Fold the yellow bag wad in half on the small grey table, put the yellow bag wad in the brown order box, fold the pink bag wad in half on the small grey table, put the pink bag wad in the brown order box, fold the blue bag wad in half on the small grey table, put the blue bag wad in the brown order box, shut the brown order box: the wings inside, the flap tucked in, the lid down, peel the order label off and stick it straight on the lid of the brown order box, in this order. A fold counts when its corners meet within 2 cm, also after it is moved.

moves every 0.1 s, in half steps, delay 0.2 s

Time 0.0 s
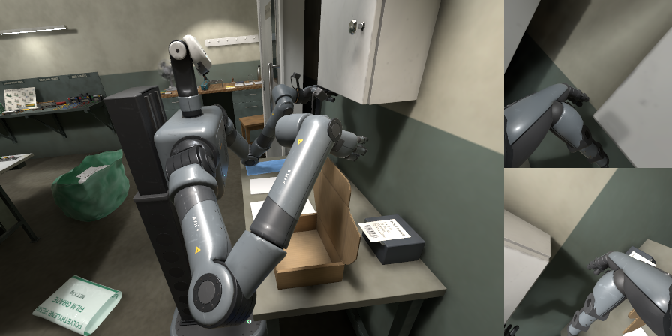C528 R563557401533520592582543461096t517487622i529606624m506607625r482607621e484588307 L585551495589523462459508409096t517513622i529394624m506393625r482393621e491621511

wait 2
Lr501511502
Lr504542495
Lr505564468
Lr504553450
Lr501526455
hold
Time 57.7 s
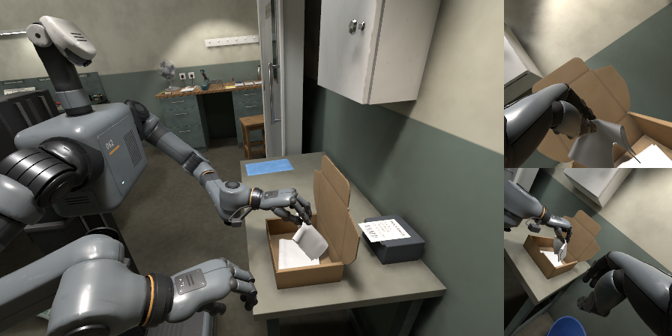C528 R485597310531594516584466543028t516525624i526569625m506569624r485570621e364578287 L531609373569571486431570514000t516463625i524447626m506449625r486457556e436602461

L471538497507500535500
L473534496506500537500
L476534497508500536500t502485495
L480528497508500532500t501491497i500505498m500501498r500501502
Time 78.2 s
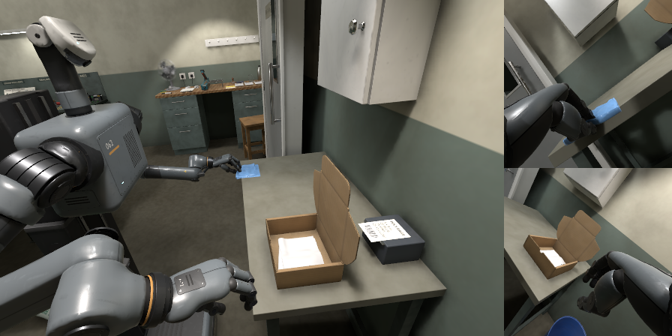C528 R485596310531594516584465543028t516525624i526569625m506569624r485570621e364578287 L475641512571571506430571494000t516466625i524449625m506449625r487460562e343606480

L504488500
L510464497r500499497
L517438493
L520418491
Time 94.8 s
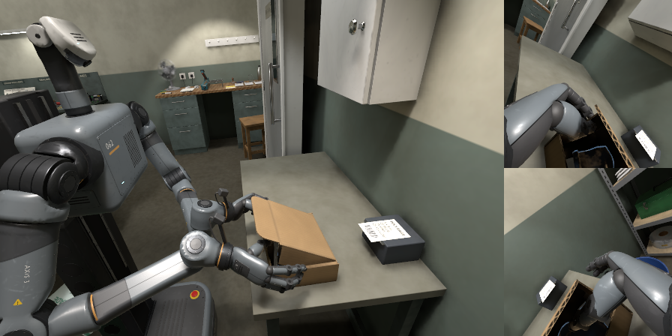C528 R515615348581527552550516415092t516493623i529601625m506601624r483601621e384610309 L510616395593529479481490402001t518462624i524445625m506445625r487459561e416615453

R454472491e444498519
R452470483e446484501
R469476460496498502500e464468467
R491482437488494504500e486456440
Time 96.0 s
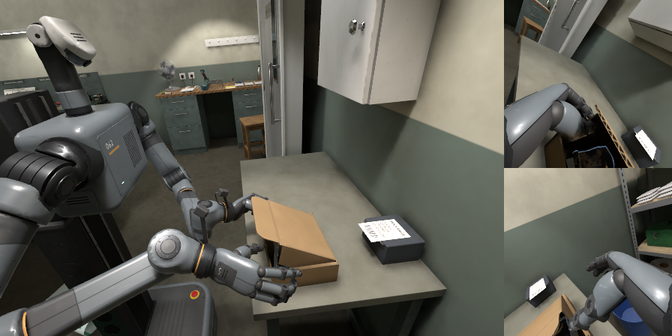C528 R508600332567552553563498422092t516493623i529601625m506601624r483601621e381586286 L510616395593529479481490402001t517463624i524445625m506445625r487459561e416615453

R519464515470484512500
R518466517472484511500
R517470523472484511500e555420484
R512474527472484511500
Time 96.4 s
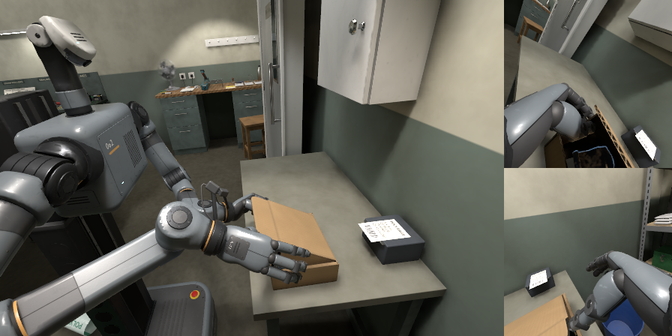C528 R512593335556569546573487432092t516493623i529601625m506601624r483601621e393569277 L510616395593529479481490402001t517463624i524446625m506445625r487459561e416615453

R512478530470484512500
R509482534470484512500
R507488539472484511500
R504494546473484512500
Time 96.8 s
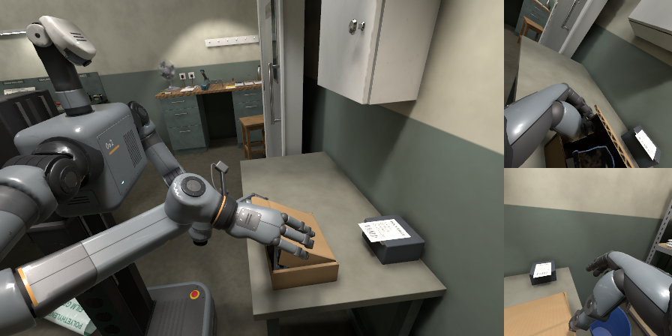C528 R514587341544582536582480446092t516493623i529601625m506601624r483601621e406553276 L510616395593529479481490402001t517463624i524446625m506445625r487459561e416615453

R500500555473484512500
R498504560472482511500
R498506560472482511500
R496508561472484511500 Lt500497499
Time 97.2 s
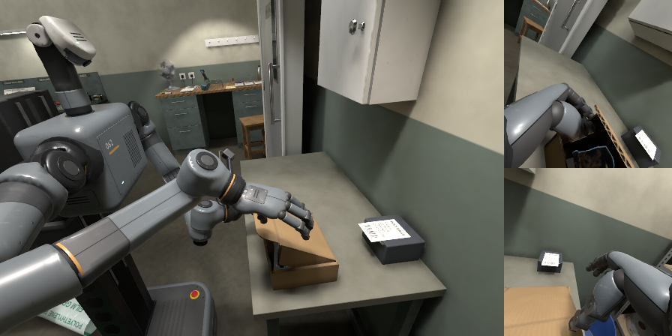C528 R515586350533592521589477461092t516493623i529601625m506601624r483601621e419554279 L510616395593529479481490402001t517463624i524446625m506445625r487459561e416615453

R495512559473484510500 Lt500499500i500501500m500501500
R496518556475486509500e565516545 Lt500501500i500499500m500499500
R499524544483490507500e546514535 L498500501t500501500i500498500
R500528530 L499500503t500502500i500497500m500498500
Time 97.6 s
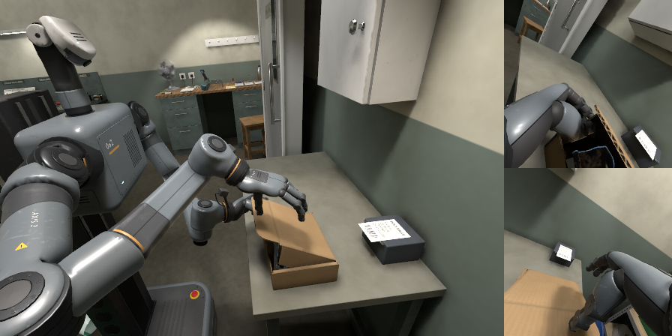C528 R514588363523597504595478477092t516493623i529601625m506601624r483601621e435562287 L510616395593529479481490402002t517463624i524446625m506445625r487459561e416615453

R499520514498498501500 Lt500502500i500497500m500497500
L496498500t500505500i501494500m500494500r500500501
Rt501499500 L479488500t500509500i501489500m500490500r500501503
L463478499t500507500i501491500r500501504
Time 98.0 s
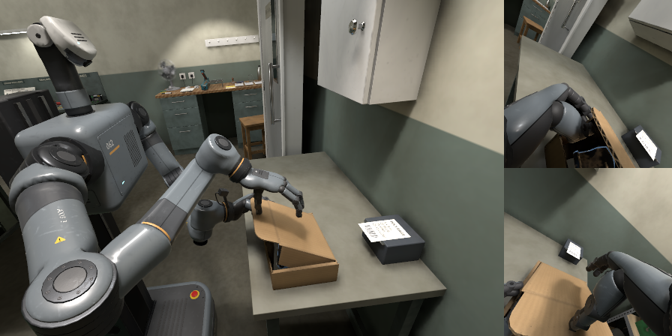C528 R513594370520598497597480484092t516493623i529601625m506601624r483601621e442565293 L510616395593529479481490402006t517465624i524443625m506443625r487459561e416615454

L452472503r500500504
R498500501 L449468511t500494500i500505500m500503500r500500503
L462474534504506500500t500492500m500506500
L481482558509514500500i499507500
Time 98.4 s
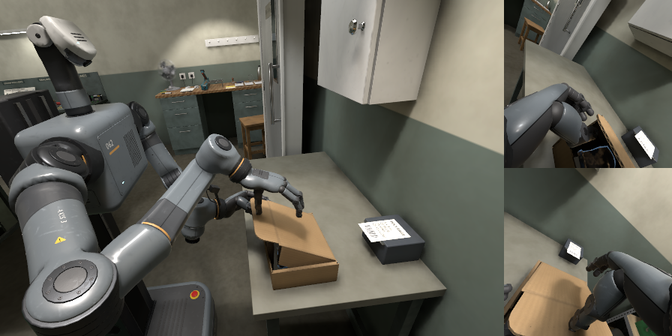C528 R513594370520598497597480484092t517493623i529601625m506601624r483601621e442565293 L503612396593529479481489402023t517473624i525433625m506433625r487460565e413616455

L496484561514520501500t500495500i500505500m500506500
L505484547517526502500t500496499i500503499m500502499e477496571
Rt500499499 L513484532520530503500t500499500m500502500e482492564
L518486525520530503500m500501500e498484564
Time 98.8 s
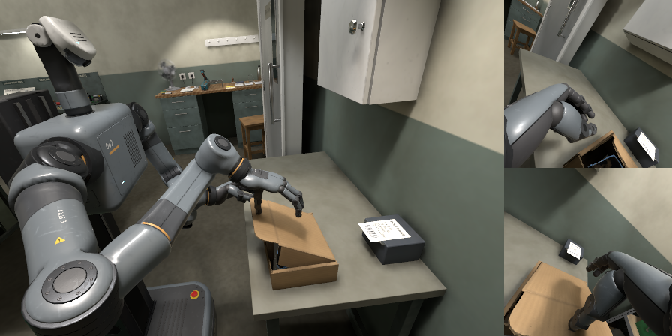C528 R513594370520598497597480484092t517493623i529601625m506601624r483601621e442565293 L498607405590532472472496404009t517465624i525440625m506439625r487460566e408617468

L527488517519530501500t500501500
Rt499500500 L538492511519530501500m500501500
Rt500503501 L542496507520530503500
Rt500505501 L545494503520528503500
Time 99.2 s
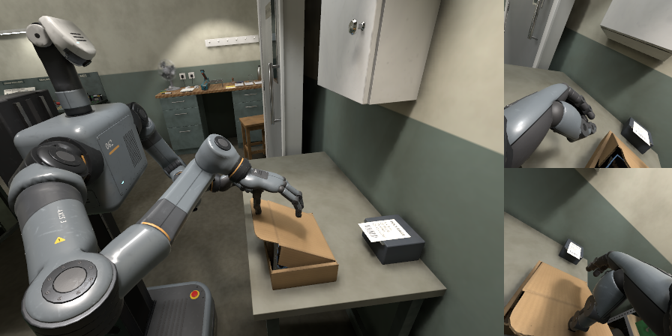C528 R513594370520598497597480484092t517492623i529601625m506601624r483601621e442565293 L501605411581539457450508414006t517464624i524442624m506442625r487460566e407614482

L544494501520528503500e535466540
L544494501520530503500e536460542
R500500500t500498500 L543494500520530503500e536458537
Rt500496500 L544496497520530503500e538458532
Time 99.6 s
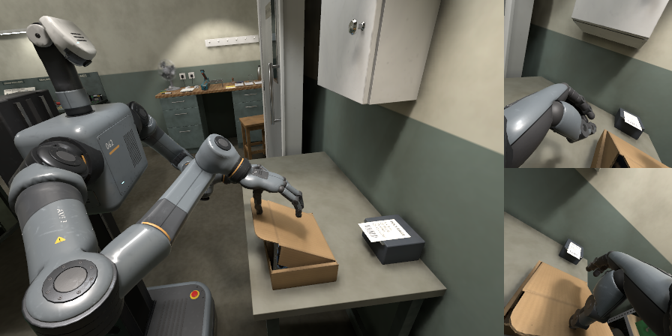C528 R513594370520598497597480484088t517496624i529601625m506601624r483601621e442565293 L511604411570548447432519429006t517464623i524442624m506442625r487460566e413608491

Rt500496500 L545498494520530503500e539456527
Rt500496500 L545500492520530503500e541454521
L545502487520530503500e544454515
Rt500498499 L547504482520530503500e549452508
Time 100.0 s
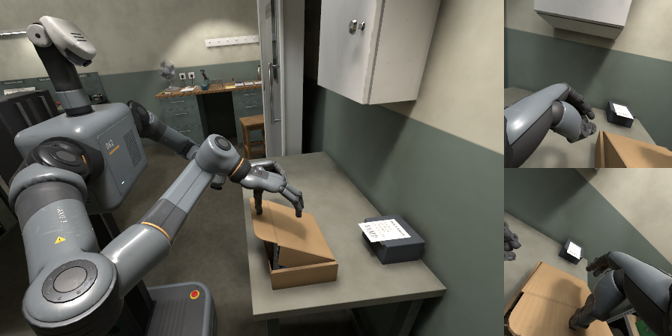C528 R513594370520598497597480484090t517494624i529601625m506601624r483601621e442565293 L520604410555558441418527450006t517464623i524442624m506442625r487460566e422598498

L548508475520530503500e554450499
L547512468520530503500e555450489
L546518459518530504500e558452476
Rt499498500 L546522450518530504500e563450464
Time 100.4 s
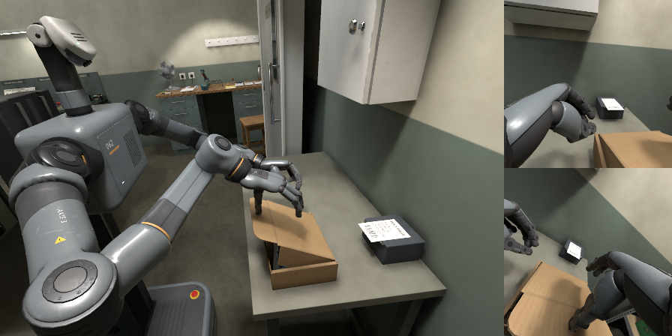C528 R513594370520598497597480484092t517493623i529601625m506601624r483601621e442565293 L530605406540569439408531475006t517464623i524442624m506442625r487460566e433588500

L548524445520530503500e564444454
L547526443520530503500e565440443
L546526441520530503500e562434433
Rt500500499 L544528442520528503500e558426421
